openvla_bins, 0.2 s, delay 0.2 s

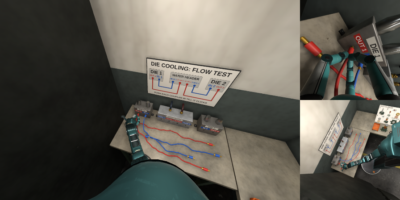R -124 159 940, 30 -33 89, 89 -24 -39, 3, tips 0 -13 152, 3 2 148, -11 6 152. Base. Camera 852, 0 -68 -73

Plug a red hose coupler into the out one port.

128 127 129 128 128 128 0 128 131 125 124 126 125 132 126 125 128 128 128
